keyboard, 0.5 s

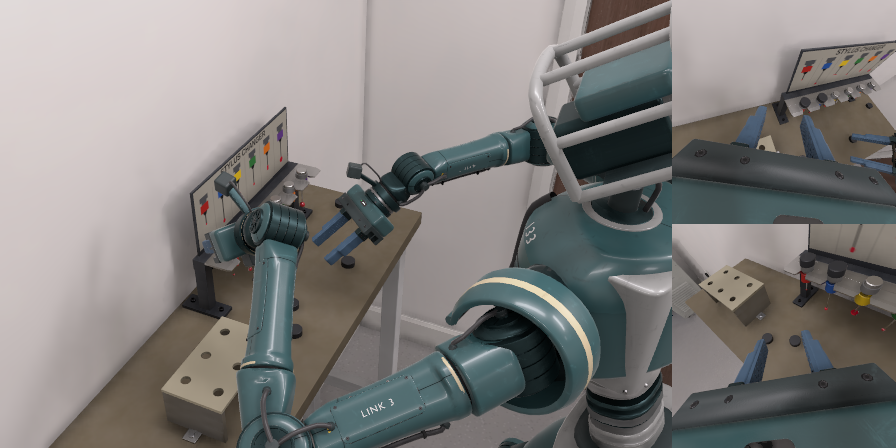R -14 847 1098, -75 58 -32, -41 -4 91, 48. L -171 725 960, -47 59 66, 81 -1 58, 48. Base. Camera 982, 0 59 81, 100 -1 0

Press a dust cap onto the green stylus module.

R> a31 f74 s1 k2 e9 l1 L> r3 s5 i1 e1 j1
